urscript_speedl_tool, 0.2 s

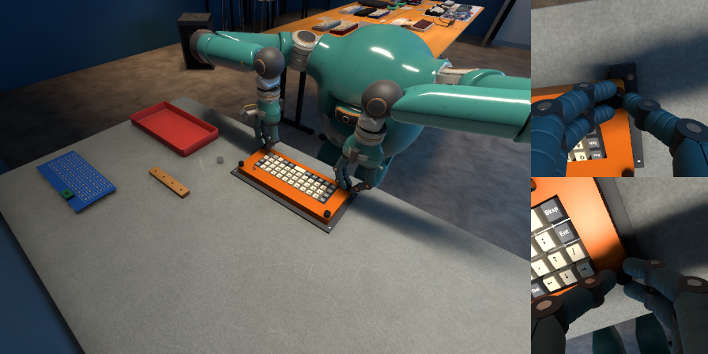R 10 456 619, -1 100 0, -51 -1 86, 5, tips 0 -11 145, 12 11 146, -12 11 146. L 222 457 445, 0 100 0, 65 0 -76, 5, tips 0 11 145, 12 -11 146, -12 -11 146. Base. Camera 501, 1 69 72, 100 -1 0

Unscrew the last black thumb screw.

speedl(in_tool([0.000, 0.000, 0.000, 0.00, 0.00, 0.02]), a=5) # right
rq_move(255) # right
set_thumb([0.000, -0.016, 0.006]) # right
set_index([0.000, 0.011, 0.001]) # right
set_middle([0.000, 0.011, 0.001]) # right
speedl(in_tool([0.000, 0.000, 0.000, 0.00, 0.00, 0.03]), a=5) # left
rq_move(255) # left
set_thumb([0.000, 0.021, 0.010]) # left
set_index([0.000, -0.011, 0.006]) # left
set_middle([0.000, -0.016, 0.008]) # left
set_base([0.000, 0.000, 0.00])
